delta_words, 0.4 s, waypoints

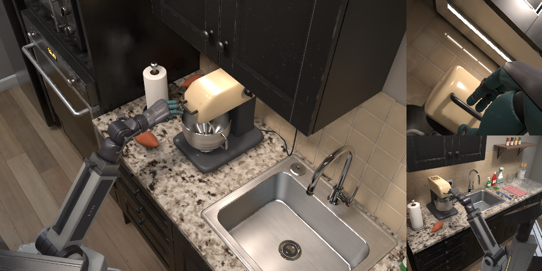R -106 1119 1163, 61 65 46, 52 -76 38, 28, tips 15 26 122, 21 69 123, 4 69 123, -12 70 120, -28 72 108. Camera 2321, 0 73 68, 100 0 0

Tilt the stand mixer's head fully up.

R right 24 away 18 close 5t500505499i500499500m500499500r500498500l500498500
